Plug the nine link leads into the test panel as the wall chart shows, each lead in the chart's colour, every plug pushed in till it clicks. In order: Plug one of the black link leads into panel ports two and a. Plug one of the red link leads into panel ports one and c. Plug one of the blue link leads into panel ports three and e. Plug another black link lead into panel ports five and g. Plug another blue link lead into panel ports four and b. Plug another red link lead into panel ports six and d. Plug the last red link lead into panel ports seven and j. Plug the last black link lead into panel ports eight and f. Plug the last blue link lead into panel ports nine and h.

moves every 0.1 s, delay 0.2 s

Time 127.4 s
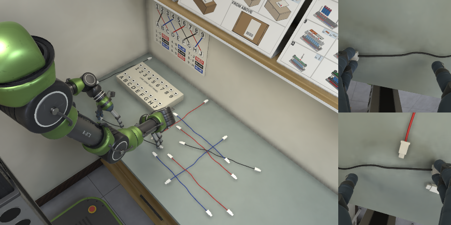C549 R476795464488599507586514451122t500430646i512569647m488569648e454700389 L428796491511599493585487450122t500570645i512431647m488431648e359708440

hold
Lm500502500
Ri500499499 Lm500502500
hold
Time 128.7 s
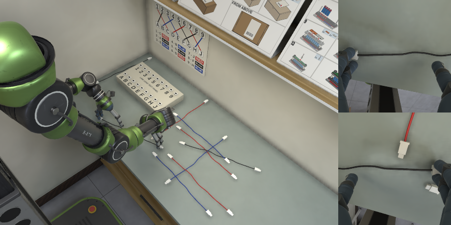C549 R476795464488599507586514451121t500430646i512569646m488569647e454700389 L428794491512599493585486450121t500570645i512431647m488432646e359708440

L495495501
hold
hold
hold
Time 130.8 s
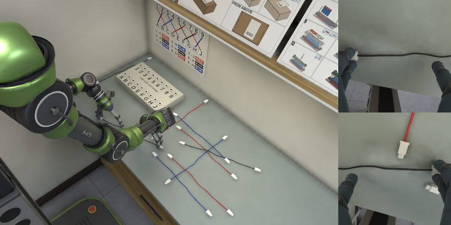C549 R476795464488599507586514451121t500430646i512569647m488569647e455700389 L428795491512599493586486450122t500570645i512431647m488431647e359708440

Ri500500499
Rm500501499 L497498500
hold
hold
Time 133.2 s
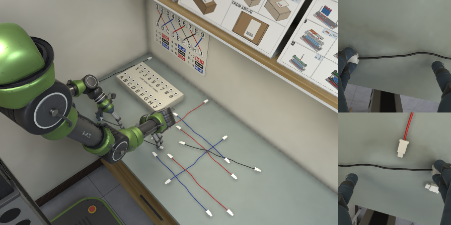C549 R476795463488599507586514451122t500430646i512569647m488569646e455700389 L428799491509600495586490450123t500570645i512429646m488430646e360708441

Ri500499500 L495514498i500505502
L496509498i500505502m500502502
L496504498i500505502
L497499499i500505502
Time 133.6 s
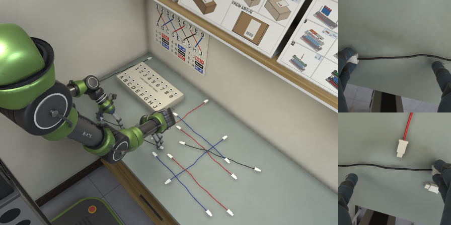C549 R476795463488599507586514451122t500430646i512569647m488569646e455700390 L429799491506600497586493450123t500570645i512429646m488430646e360708442

Rm500500501 L498494499i500505502
L499492499i500505502
L499491499
L500492499
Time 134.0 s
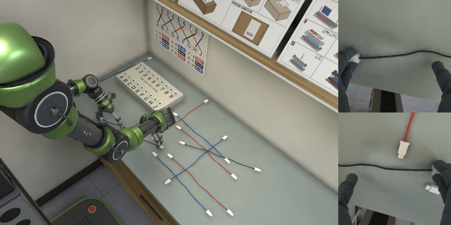C549 R476795464488599507586514451122t500430646i512569647m488569647e455700389 L428798491509599494586490450122t500570645i512431647m488432647e360709441

Lm500498499
Rm500500499
R499500499 Li500501500m500497499
Lm500496499
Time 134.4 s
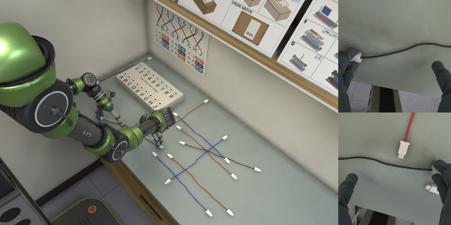C549 R476795464488599507586514451121t500430646i512569647m488569647e454700389 L428796491511599493585487450120t500570645i512433648m488434648e359708440

Rm500501499 Lm500496498
Li500501500m500496498
R500498499 L500498499
R500493499m500501500 L499493499i500501500
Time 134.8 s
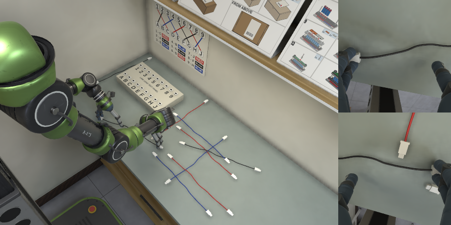C549 R476795464488599507586514451121t500430646i512569647m488568646e454700389 L428796491512599493585486450121t500570645i512432647m488432647e359708440

R499487499 L500487499m500496499
R497481500 L501481498
R496478501m500501500 L502478497
R496482501i500501500 L502482497
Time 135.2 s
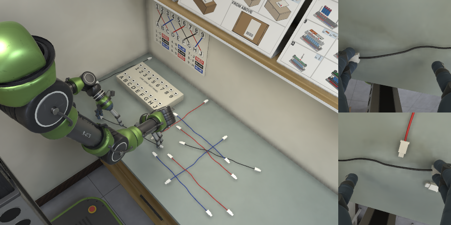C549 R476793464488599507586514451121t500430646i512569647m488569646e454701388 L428794491512599493585486450122t500570645i512431646m488431647e359708440

Lm500498499
hold
Ri500499500
R500499499 Lm500498499
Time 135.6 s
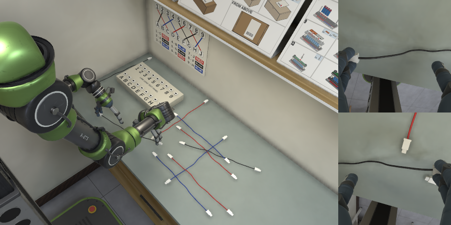C549 R475788464488599507586514451122t500430646i512570647m488569647e452702386 L429788490512599493585486450123t500570645i512431646m488430646e358708438

R500499499
hold
Lm500499500
R500497500501501499500 L500497499501499499500i500503501
R501492502503504496500 L502490500503497499500
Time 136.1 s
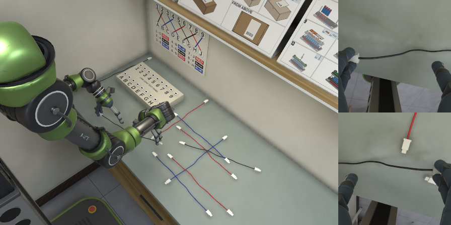C549 R475788464488599507586514451122t500430646i512569646m488569647e452702385 L429788491512599493585486450123t500570645i512431646m488430646e358708438

R504485504505510493500 L506481502505493498500
R509477506507519491500 L513473506508487498500
R515472508507527490500 L520469508508482497500
R521472509507533492500i500499501 L527470511507479496500i500502501
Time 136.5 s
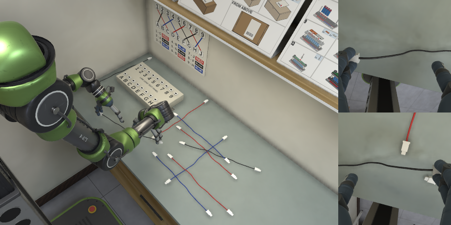C549 R476786465491599510584513448122t500430646i512569646m488569647e449703383 L430786491513599495587487452122t500570645i512431647m488431647e356708437

R526475508507536495500 L531475512505477494500
R529479507507537498500 L533480513504477493500
R531482504508537501500i500498500m500499500 L534482514502477492500
R533484502509536502500 L534484514501478492500
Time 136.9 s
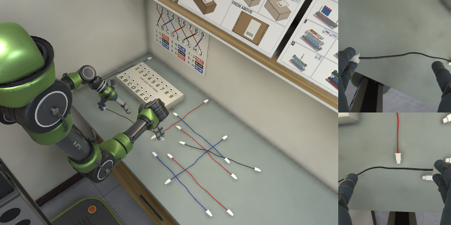C549 R482777468505598517564510424122t500430646i512569647m488569647e444706375 L437777495516599506595487471122t500570645i512431647m488431647e354708435

R534485498510536503500 L533485514499479490500
R535485496511535504500m500501500 L533485513499479489500
R535485492512535504500 L533486513498480488500
R535486490514534505500 L533486513498480487500i500501500
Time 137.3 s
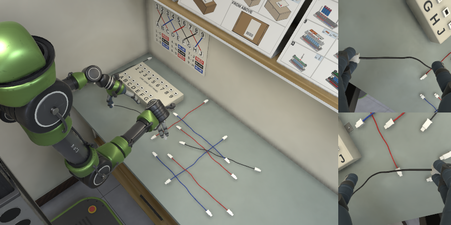C549 R493772470511597523528519406121t500430646i512568647m488568647e442707371 L449772500522597513598479495122t500570645i512431647m488431647e355708437

R536485487515534505500i500501500 L534485513497481486500
R536484484517533505500 L535483512497482484500
R534483482517531504500 L535483511497484484500
R529482483516526503500 L532482509498487485500
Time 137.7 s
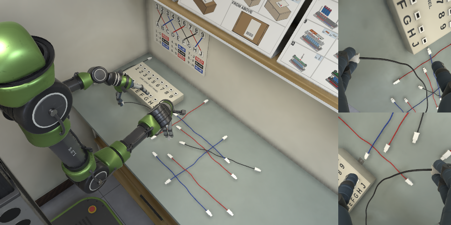C549 R505767467516594531488533406121t500430646i512568647m488569647e440708367 L460767505532593516592466518122t500570645i512431647m488431647e358708440

R522485486513519501500i500499500 L525485506498491488500
R513489491508511500500 L515489503
R506495495 L507494501
Rm500501499
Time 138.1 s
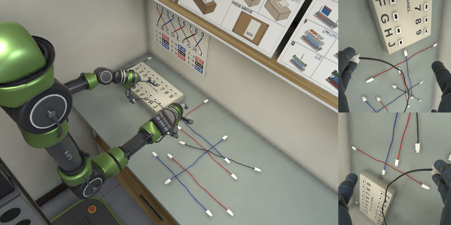C549 R515762462523588542459548422122t500430646i512569647m488569647e437708363 L471762508544588519581452533122t500570645i512431647m488431647e362708443

hold
hold
hold
Rm500501500
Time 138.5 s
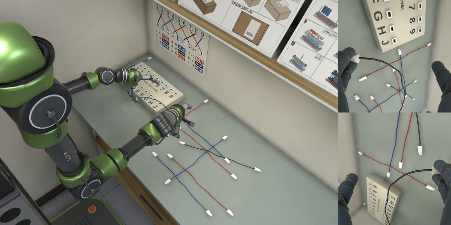C549 R517761461525587543456550425121t500430646i512569646m488569646e436708362 L473760509546586520579450535122t500570645i512431647m488431647e363708443

Rt500505499i500493500m500493500 Lt500494500i500506500m500505500
R500500498t500511499i500487500m500487500 L498499499t500488500i500512500m500512500
R500500497t500511500m500487500 L497499498t500488500i500512500
R499500497t500512500i500488500m500488500 L496499498t500488500i500512500m500511500
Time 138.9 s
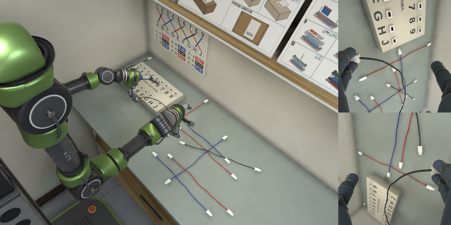C549 R517761461525587543456550425116t500433646i512566647m488566647e436708362 L473760508546586520579450535116t500567646i512434647m488434647e363708443

R498500497t500513500i500487500m500487500 L496499497t500488500i500512500m500511500
R497500497t500512500i500487500m500487500 L496499497t500488500i500512500m500511500
R496500496t500512500i500488500m500488500 L497499497t500488500i500512500m500511500
Rt500512500i500488500m500488500 L497499497t500488500i500512500m500511500
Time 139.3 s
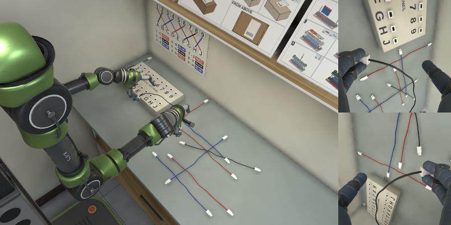C549 R517761461525587543456550425085t500448645i512550646m488550646e436708362 L472760508546587520579450535086t500552646i512448647m488449647e362708442

R496500497t500512500i500488500m500488500 L497500497t500488500i500512500m500512500
R496500497t500512500i500488500m500488500 L496500497t500488500i500512500m500512500
R496500496t500512500i500488500m500488500 L496500497t500489500i500512500m500512500
R496500496t500502500i500499500m500499500 L496500497t500495500i500506500m500505500
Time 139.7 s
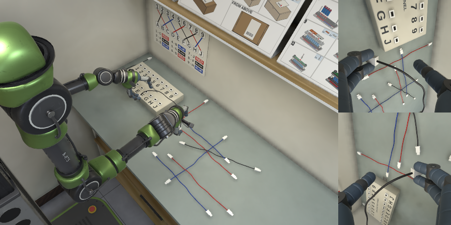C549 R516761460525587543456550425057t500462645i512536646m488536646e435708361 L471760507546587520579450535059t500538646i512461647m488462647e361708442

R496500497t500507498i500495499m500495499 L497500497t500495500i500505500m500505500
R496500497t500518493i500488496m500488496 L497500497t500497499i500502499
R497499497t500530488i500477493m500477493 L497500497t500491498i500507499m500507499
R497499497t500525489 L496500497t500484495i500512497m500512497
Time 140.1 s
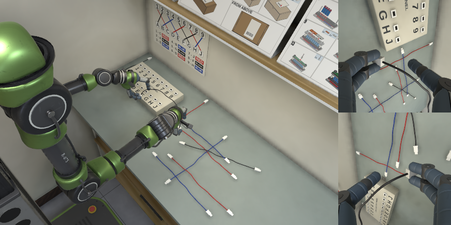C549 R515761459525587543456550425041t500471645i512529646m488529646e434708360 L471760506546586520579450535043t500530646i512469647m488470647e360708441

R497499497t500490505i500505503m500505503 L496499497t500501500i500502500m500501500
R496500497t500479510i500513506m500514506 L496499497t500506502i500499501m500497501
R496500497t500476511i500515506m500516506 L497499497m500493502
Rt500490503i500510503m500511503 Li500497501m500494501
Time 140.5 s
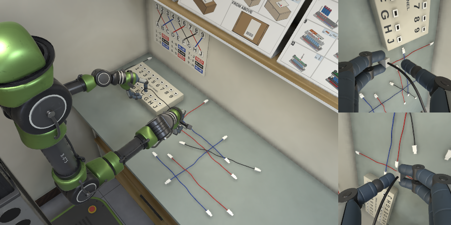C549 R514761458525587543456550425012t500487640i512517644m488516644e433708359 L470761506546587520579450535027t500521643i512476646m488478646e359708441

Rt500499500i500506501
hold
Rt500503499i500500499m500501500 Li500501500m500497500
Ri500498500m500499500 Lm500498500
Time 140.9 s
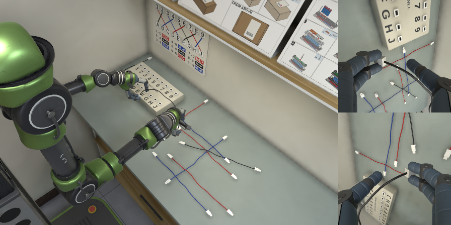C549 R513761458525587543456550425040t500472646i512530648m488529648e433708358 L469761505546586520579450535039t500528646i512471647m488473647e359708440

Ri500497500m500498500 Li500502500
Ri500496499m500497499 Li500503499
Ri500496499m500497499 Lm500499500
Ri500496499m500497499 Li500503499
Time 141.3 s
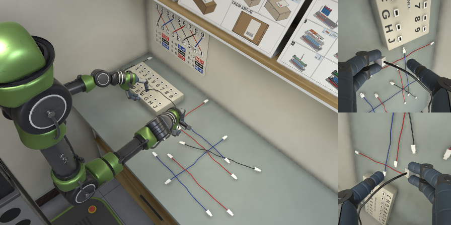C549 R513761458525587543456550425037t500474645i512529648m488529648e433708358 L469761505546587520579450535040t500528646i512471647m488472647e359708440

Ri500496499 Li500503499m500499500
Rm500498499
Ri500497499 Li500504500
Lm500499501
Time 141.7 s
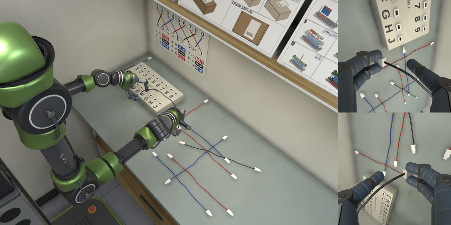C549 R513761458525587543456550425034t500474645i512525647m488525647e433708358 L469761505546587520579450535039t500528646i512472647m488473646e359708440

hold
Li500503499
hold
R498498499499498499500 L500498497501503502500
